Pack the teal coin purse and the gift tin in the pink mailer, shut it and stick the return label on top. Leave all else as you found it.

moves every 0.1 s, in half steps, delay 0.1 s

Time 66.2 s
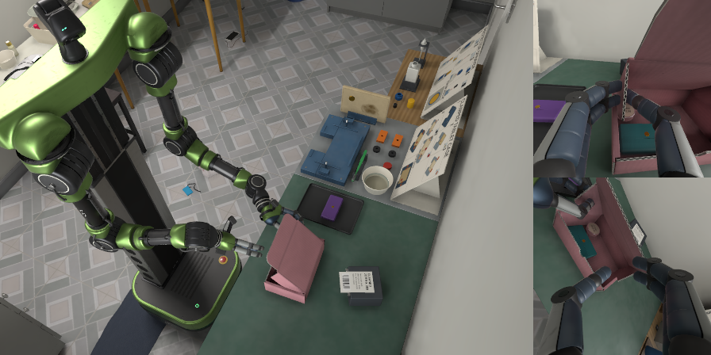C554 R463825415585553493542425449030t500476645i512522646m488523646e342808424 L500848446586516451450500413000t500507643i512493645m488493646e390808526

R500460519456488513500 L481500500500518500500
R503464516462488513500 L481500500500518500500
R504470513468490511500 L483500499500516500500
R503480508479494507500
L494498500500506500500
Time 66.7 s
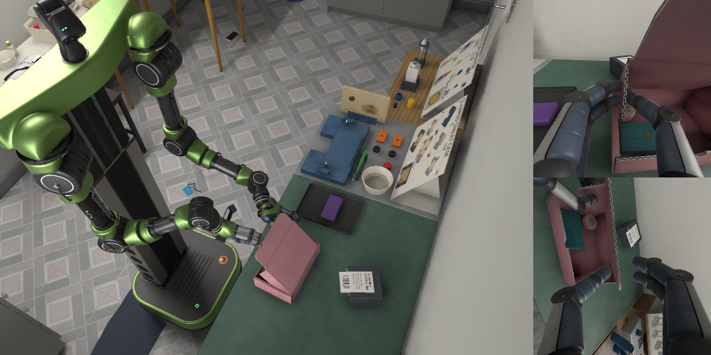C554 R464818418581556485551418474030t500476645i512522646m488523646e348808424 L497848445579516441441500420000t500507643i512493645m488493646e390808525

L496498501
hold
hold
R504510505502504499500
R508522510504510499500
R511530509504510499500
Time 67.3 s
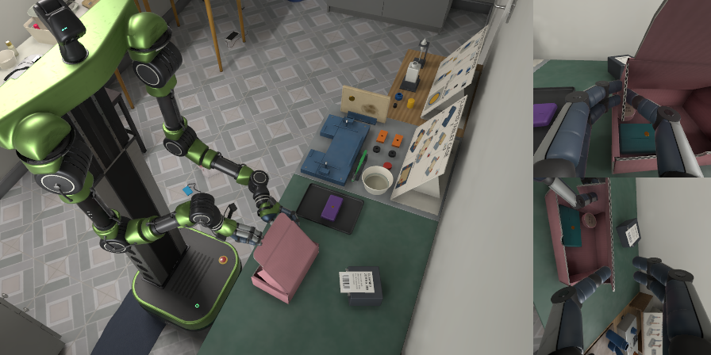C554 R464819418581556483552418474030t500476645i512522646m488523646e349808424 L497848445579516441440500420000t500507643i512493645m488493646e390808525

R514528504501508497500
R514526497
R513520496 Lt500480489i500519489m500521489
R509514495500502500500
hold
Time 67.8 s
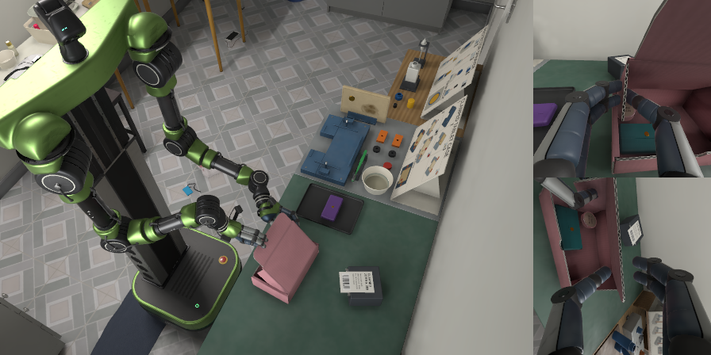C554 R467825419581556480550418471030t500476645i512522646m488523646e350808424 L497848445579516441440500420000t500507643i512493645m488493646e390808525

hold
Rt500504500i500496500m500496500
Rt500505500i500495500
Rt500505500m500496500
Rt500505500i500495500m500496500
